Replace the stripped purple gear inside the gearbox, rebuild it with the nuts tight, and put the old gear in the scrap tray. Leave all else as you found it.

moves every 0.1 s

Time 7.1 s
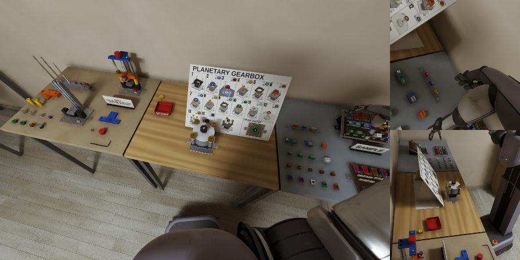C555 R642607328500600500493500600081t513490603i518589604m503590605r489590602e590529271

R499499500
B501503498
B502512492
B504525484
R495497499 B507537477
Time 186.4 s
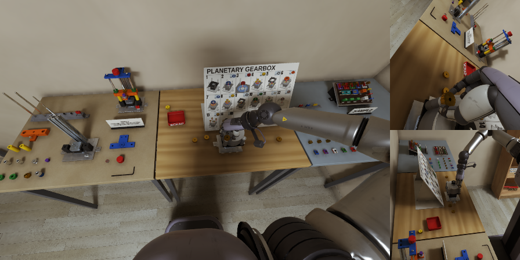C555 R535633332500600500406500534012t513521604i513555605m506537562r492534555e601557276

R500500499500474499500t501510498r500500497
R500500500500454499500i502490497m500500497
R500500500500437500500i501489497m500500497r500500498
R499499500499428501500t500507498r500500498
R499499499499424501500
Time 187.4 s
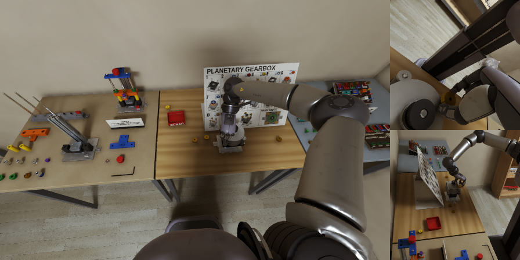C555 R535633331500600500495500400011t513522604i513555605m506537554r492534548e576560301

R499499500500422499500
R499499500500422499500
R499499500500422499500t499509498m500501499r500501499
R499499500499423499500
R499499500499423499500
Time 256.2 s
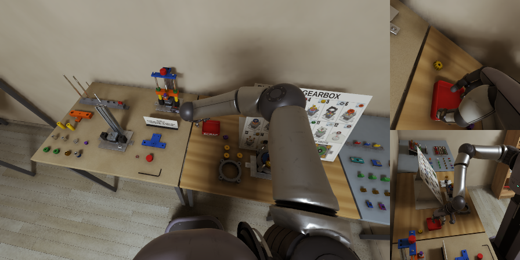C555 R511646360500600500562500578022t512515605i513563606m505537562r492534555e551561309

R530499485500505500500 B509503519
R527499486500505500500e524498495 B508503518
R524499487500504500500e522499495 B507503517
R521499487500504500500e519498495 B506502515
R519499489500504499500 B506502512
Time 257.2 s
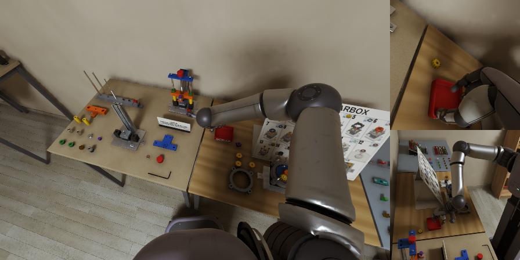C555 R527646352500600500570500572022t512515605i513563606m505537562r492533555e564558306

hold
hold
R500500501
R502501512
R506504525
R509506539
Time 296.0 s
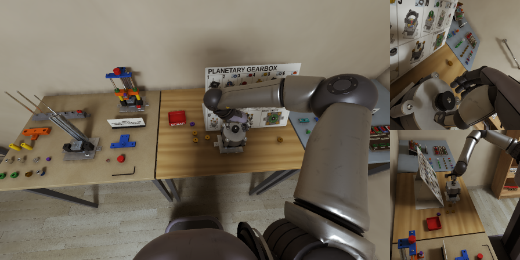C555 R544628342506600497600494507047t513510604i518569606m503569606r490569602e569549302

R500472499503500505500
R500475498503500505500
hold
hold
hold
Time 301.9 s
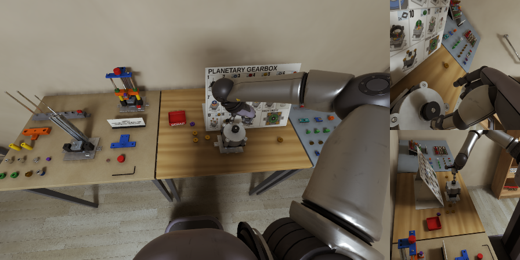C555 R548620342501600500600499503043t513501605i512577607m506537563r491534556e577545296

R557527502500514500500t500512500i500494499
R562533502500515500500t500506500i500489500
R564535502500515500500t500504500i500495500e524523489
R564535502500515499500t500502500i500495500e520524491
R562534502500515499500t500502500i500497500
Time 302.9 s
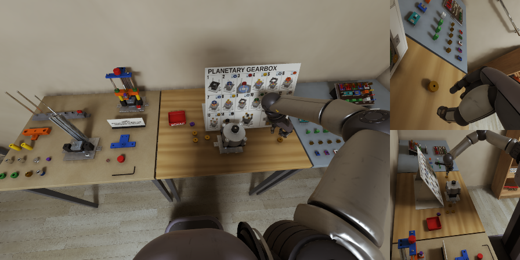C555 R597646344500600500593500463016t513519604i513558605m505537562r491534555e589562291

R527514501500507499500m500500501r500500501
R520511500501505499500
R512506500
hold
hold
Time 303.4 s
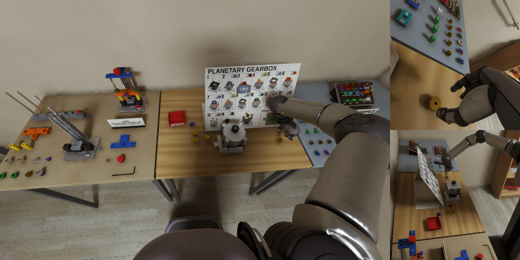C555 R606651345501600500590499456021t513516605i513563605m505537562r491534556e589565292

R499499499500500500500
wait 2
R498507500
R498514500
R498520500500501500500
R498520499
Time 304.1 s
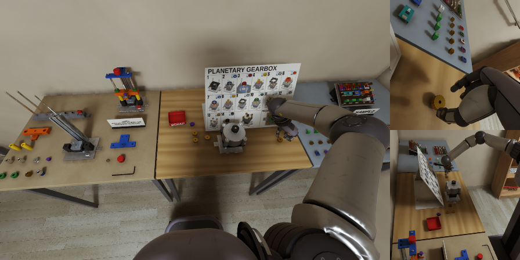C555 R606655345501600500590499456021t513516605i513563605m505537562r491534556e587568293

R499517499
R499512499
R499507499
R499503500
hold
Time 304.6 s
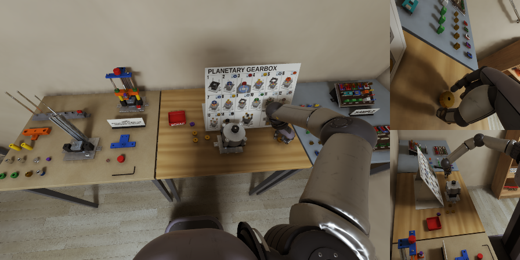C555 R606660345500600500590500456021t513516605i513563605m505537562r491534556e586571295

hold
hold
Rt500506500i500496500
Ri500495500
Rt500506500i500495500
Rt500505500i500495500
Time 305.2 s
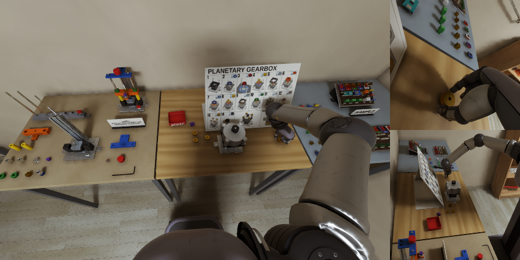C555 R606660345500600500590500456014t513521605i513559605m505537562r491534556e586571295

Rt500505500i500495500
Rt500500499i500499500
Rt500504499i500495499m500500499r500500499
Rt501506498i501493498m500500497r500500497
R499497499500499500500t501508498
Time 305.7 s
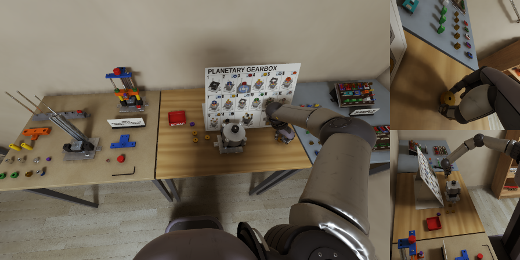C555 R606660345500600500590500456012t513522604i513556605m505537561r491534555e585571295

R499485499500496500500m500500497
R496471498500490500500t500507499m500500497r500500498
R484458495500473500500r500500498
R468452492500455500500m500500497r500500498
R449455487500440500500e533468457
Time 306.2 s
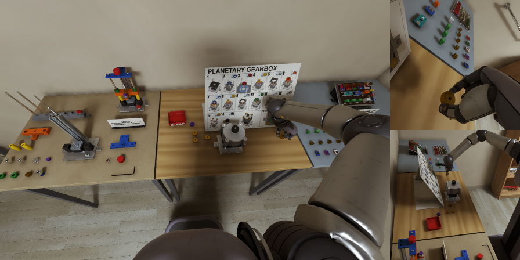C555 R603651344500600500596500473011t513523605i513556605m506537557r491534551e592561288

R435462484500432500500m500500498r500501498
R427468482500429500500
R425471482500429501500
R429473483500434501500
R435475484500440500500e516507469
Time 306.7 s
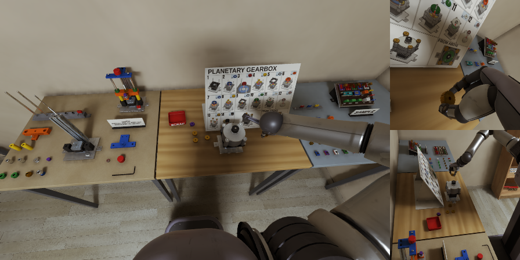C555 R574635338500600500571500571011t513523605i513556605m506537555r491535549e603555272

R445479487500448500500e512507476
R454483489500456500500e508506482
R464488492500467500500e505504490
R473493493500477500500e502501495
R483497496500487500500
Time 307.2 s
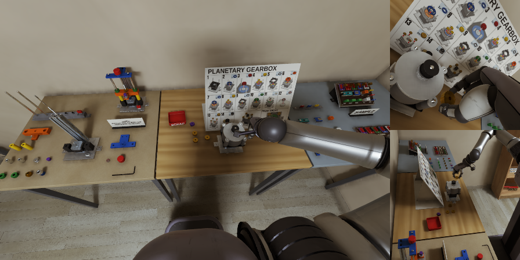C555 R557629334501600500521500598011t513523605i513556605m506537555r491535549e606557265

hold
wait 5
R500500500
hold
hold
hold
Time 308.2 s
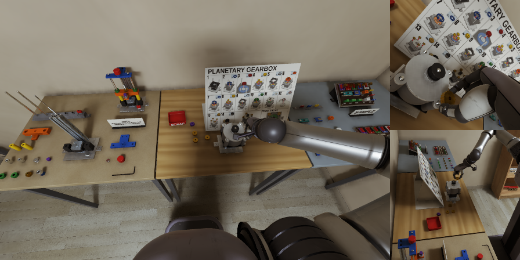C555 R554629333500600500513500599011t513523605i513556605m506537555r491535549e606557265

R499503499
R499506499
R499509498
R499509499
hold
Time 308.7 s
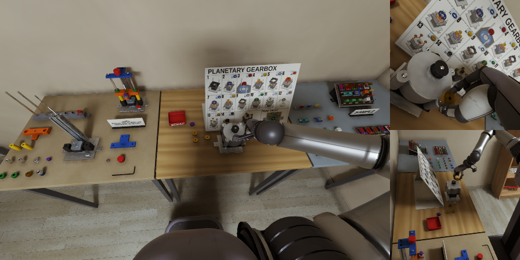C555 R554631333500600500513500599011t513523605i513556605m506537555r491535549e606557266

hold
hold
hold
R499500500500509500500
R499500501500521500500
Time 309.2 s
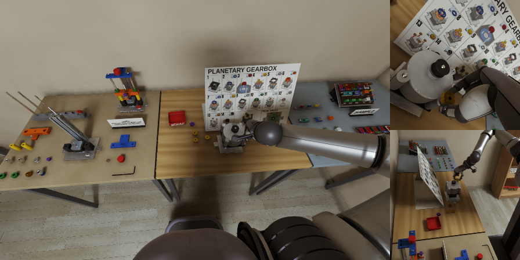C555 R554632333500600500518500598011t513523605i513556605m506537555r491535549e605557267

R499500501499541500500
R499500501500557500500
R499500501500568500500t501506499i500495499e458487555
R499500500501573499500t502505499i500496500
R499500500501575499500m500500501r500500501
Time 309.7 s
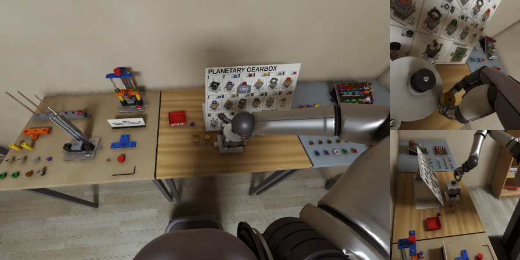C555 R555632333500600499580501560012t512522605i513555605m506537555r491535549e592550285

R499500499500575499500i500497499
R498500499500575500500t503508498i500496499
R498500499500575500500t503509498
R499500500500576500500m500500499r500500499
R499499500500576500500i501494498
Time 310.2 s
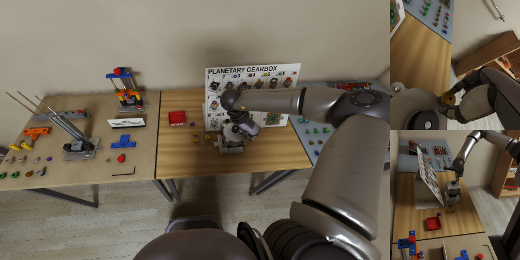C555 R555632333500600500585500448011t512523605i513556606m506537556r491535550e580554297

R499499500500575500500e499519505
R499499500500575500500
R500500499500575500500
R499499499500575500500
R499499499500575500500
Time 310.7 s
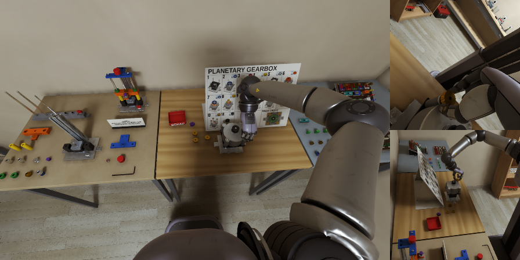C555 R554632333500600501494501400011t512523605i513556605m506537555r491535549e583560297

R499499499499575500500
R500499499499575500500
R500499499499575500500
R499499499500575500500
R499499499500575500500
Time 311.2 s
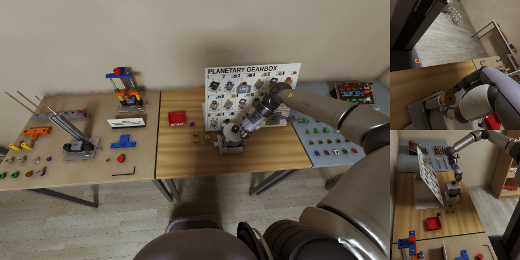C555 R554632333501600500409501459011t512523605i513556605m506537555r491535549e596561283

R499500499500575500500
R499499499501571501500
R498499500501551502500
hold
R497499500
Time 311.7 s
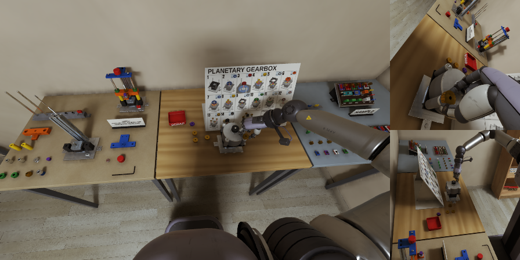C555 R554632333500600500405500532010t513524604i513557605m506537555r491535549e607564266

hold
hold
hold
R499499499500494500500t501504499i500497499
R499499499500486499500t500501500i500501500
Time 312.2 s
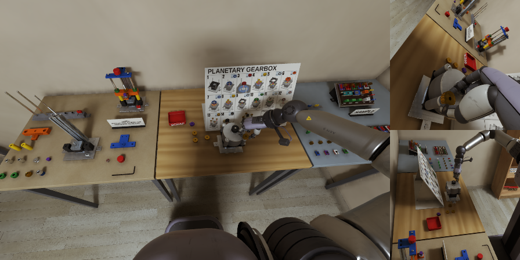C555 R554632333500600500405500531011t513522605i513556605m506537555r491535549e607564265

R499497499500466499500t500499500i500502500
R499494500500446499500t500497500i500503500
R499493500500432500500
R498493500500426501500e466496553
R498495500499424501500
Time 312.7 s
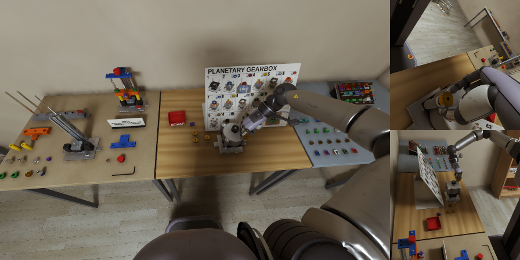C555 R554630333501600500408501462016t512520605i513560605m506537555r491535549e599561280

R498497499499424501500t500498500i500499500m500500502r500499502
R498498499499424500500t500499500i500500501m500500505r500499504
R498498499499424500500r500499505
R499498499499424500500i500501500m500500505r500500504
R500499499499424500500m500500502
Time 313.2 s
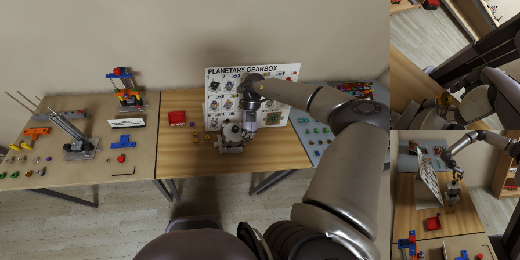C555 R554630332500600500503500400017t512519605i513560606m506536561r491534554e584559296

R500499499500424500500m500500502
R500499500500424500500r500500501
R499498500500424500500
R499498500500424499500e507487492
R499499499500424499500
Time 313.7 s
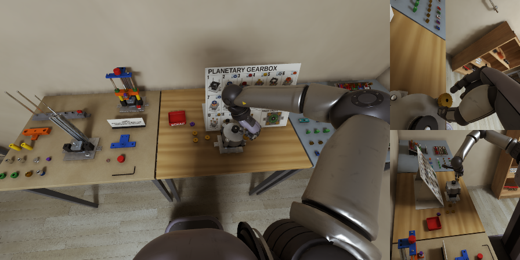C555 R555630333500600500585500448017t512519605i513560605m506536562r491534555e580554297

R499499499500424500500
R498499499500424500500
R498499499500424500500
R498500499500424499500
R498502499500424499500e544511450
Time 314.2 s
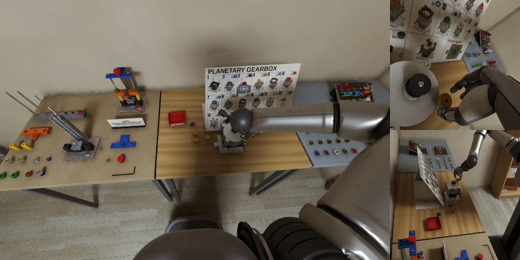C555 R555630333499600499579501561017t512519605i513560605m506536562r491534555e592550286

R498504499500424499500
R497505499501428500500
R497503499502448500500
R497502500502471500500
hold
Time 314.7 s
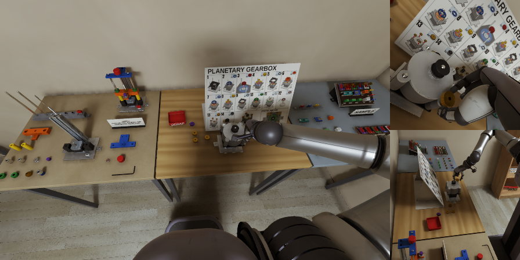C555 R554632333500600500513500599017t512519605i513560605m506536562r491534555e605558267

R499500501
hold
hold
hold
Rt500506500i500496500
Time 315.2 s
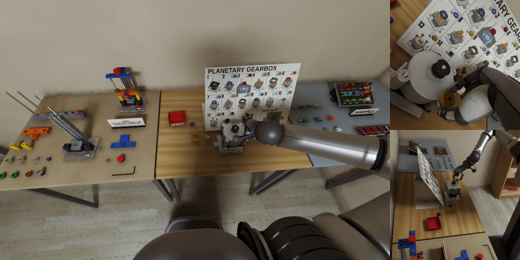C555 R554632333500600500512500599017t512519605i513560605m506536562r491534555e606558266

hold
Ri500495500
Rt500500499i500495500
Ri500497500
Rt501506499i501496499
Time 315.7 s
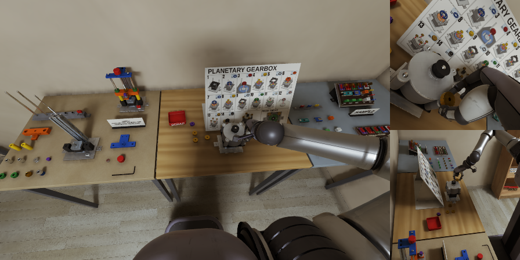C555 R554632333500600500512500599013t512520604i513556606m506536562r491534555e606558266

Rt501511498i501493498m500500498r500500498
Rt501513497i501492497m500500497
R499500499500513500500r500500497
R499500500499537500500i501491497m500500497
R499499500499559499500m500500497r500500498e467478553
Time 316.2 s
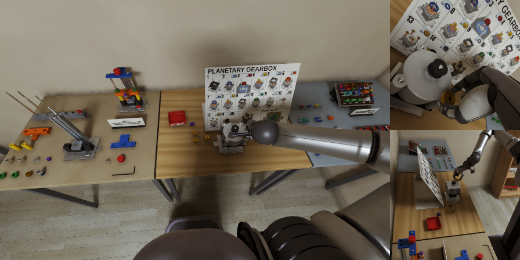C555 R554632333499600499535501594010t513523604i513556605m506537558r491534552e604556270

R499499501500572499500t501510498r500500498
R499499500501576499500
R499499500501578499500i501491498m500500497r500500498
R499499499501578499500
R499499499500578499500i501492498r500501498
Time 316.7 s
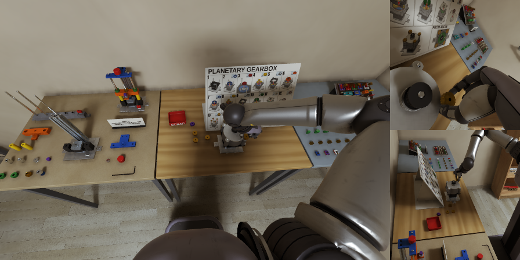C555 R555632333499600500597501523011t512522605i513555605m506537555r491534550e587551291

R499499499500578499500e476514523
R499500499500578499500m500501499r500501498
R499500499500578500500
R499500499500578500500
R499499499500578500500
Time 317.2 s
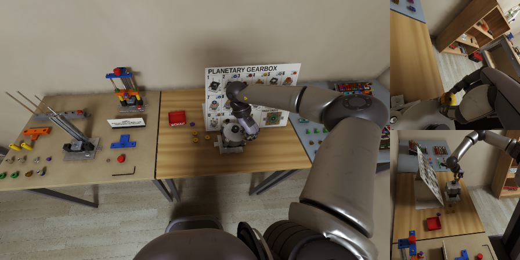C555 R555632333500600500554500416011t511523605i513555605m506538553r491535548e580557298

R499499499500578500500t503511497r500501499
R499499499500578500500
R499500499500577500500
R499499499500577500500
R499499499499578500500
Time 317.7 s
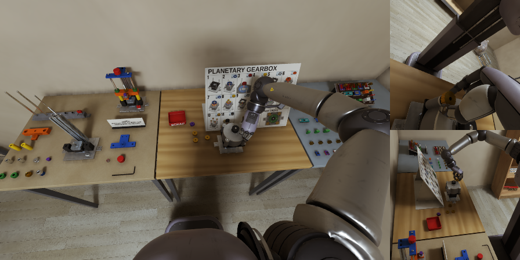C555 R554632333500600501448501415011t512523604i513556605m506538553r491536547e588561292

R499499500499578500500
R499499500500578500500e540508450
R499499499500578500500
R499499499501578501500
R498499500501564502500
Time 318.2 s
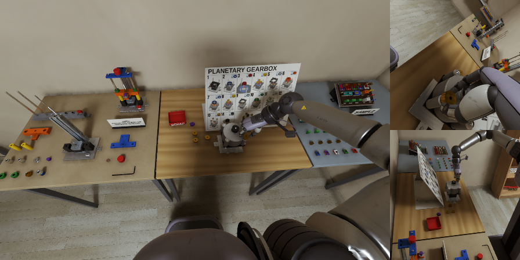C555 R555632333502600499401502510010t512524604i512557605m506538553r491536547e604564272

R498499500501540502500
R498499500
hold
hold
hold
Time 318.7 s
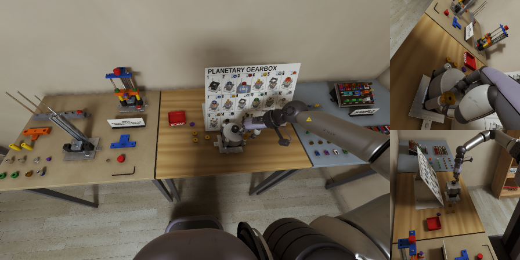C555 R554632333500600500406500534011t513523604i512556605m506538553r491536547e607565264

R498499500500494500500t501507498i501492498
R499499500500486500500t500502500i500497500
R499497500500466499500t500499500i500501500
R499495499500446499500t500498500i500502500
R499493499500432500500t499497500i500502500
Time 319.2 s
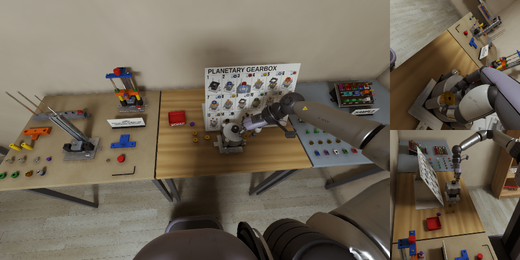C555 R554632333501600500400501493014t513522604i512559605m506538553r491536547e604563271

R498493500500426501500
R498495500500424501500
R498496500499424501500
R498498499499424500500t500499500m500499504r500499503
R499498499499424500500m500499506r500499504
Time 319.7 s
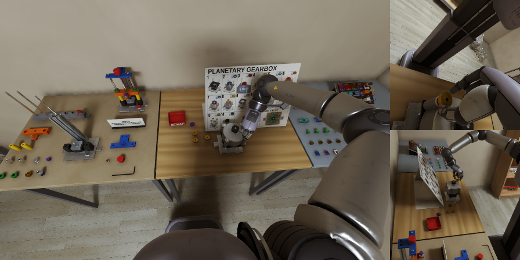C555 R554630333500600500450500413016t512520604i512559605m506537554r491536547e589560291

R499499499499424500500t500499500i500501500m500499506r500499504
R499499499499424500500m499500505r500499505e478495516
R499499499500424500500m499500502r500499504
R499499500500424500500m500500502r500499504
R499498500500424499500m500500502
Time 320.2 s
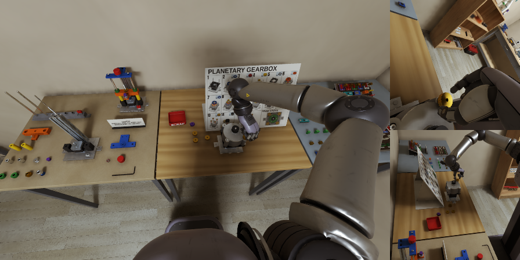C555 R554630333500600500564500423017t512519604i512561605m505536561r491534555e580558298

R499498500500424499500
R499499499500424499500
R499499499500424500500
R499499499500424500500
R499499499500424500500e534495466
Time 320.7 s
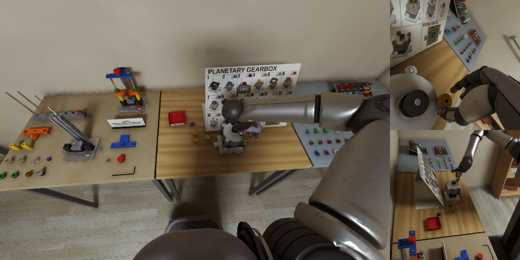C555 R555630333500600500598500522017t512519604i512561605m505536562r491534555e586552292

R498500499500424499500
R498502499500424499500e545512449
R497504499500424499500
R498505499500428499500
R498504499501448499500
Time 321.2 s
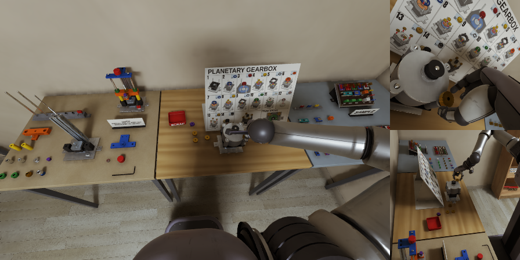C555 R554632333500600499528501596017t512519604i512561605m505536562r491534555e603556272

R498502500502471500500
hold
hold
R499499500
hold
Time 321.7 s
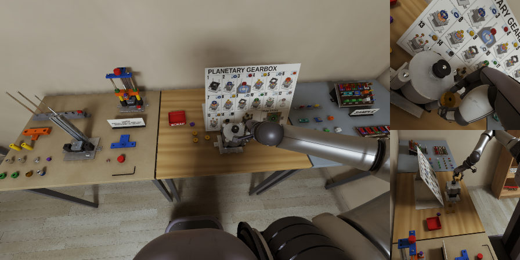C555 R554632333500600500512500599017t512519604i512561605m505536562r491534555e606560266

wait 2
Rt500504500i500495500
Rt500505500i500494500
hold
Rt500499500i501494500
Rt501503499i501495499
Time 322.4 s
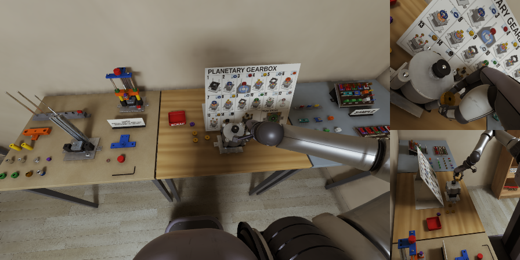C555 R554632333500600500512500599013t512521605i513556606m505536562r491534555e606560265

Rt501508498i502492498m500500498r500500498
R499500499500504500500t501511497i501490496m500500497
R500500499499525500500i501491497r500500497
R500500500499549500500t501511498i501490497m500500497e473481545
R499500500500567499500m500500497r500500498
R499499500501574499500r500500498
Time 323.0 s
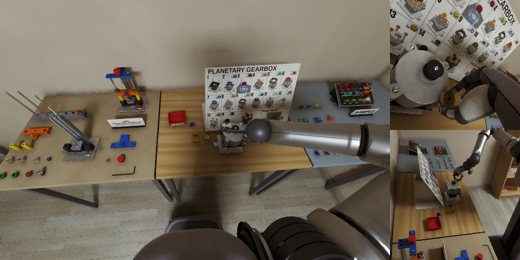C555 R555632333499600499553501585011t513522604i513555605m505536558r491534552e600554277

R499499500501577499500t501509498i501492498m500500497r500500498
R499499499501578499500t501510498i501491498r500500498e459503544
R499500499500578499500t502511497m500500497r500501498
R499500499500578499500r500501498
R499500499500578499500m500501498r500501498
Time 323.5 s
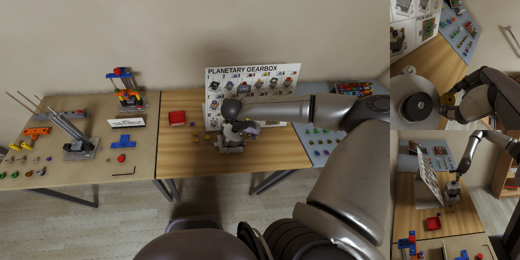C555 R555632333500600500599500489011t512522604i513554605m505536554r491534549e584554295

R499500499500578499500
R499500499500578500500
R499500499500577500500m500501499r500501499
R499500499500577500500
R499499500500578500500
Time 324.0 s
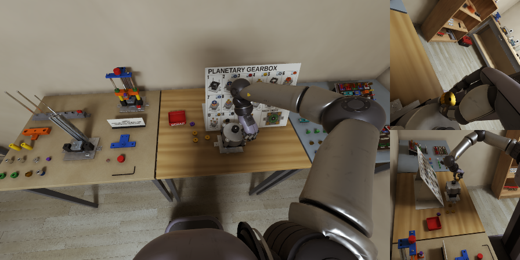C555 R554632332500600500534500406011t512522604i513555605m505538553r491536547e581560298

R499499500500578500500
R499500500500578500500e531510476
R499500500500578500500
R499499500500578500500
R500499500500578500500
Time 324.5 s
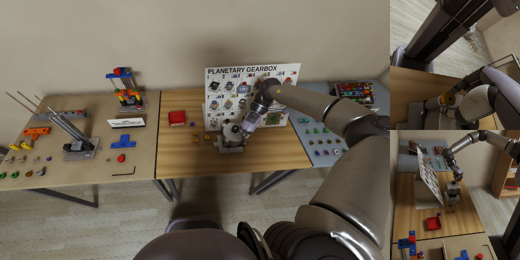C555 R554632333501600500430500429011t512523604i513555605m505538552r491536547e593563288

R500500499500578500500
R500500500500578500500
R499499500501574501500
R498499500501553502500
hold
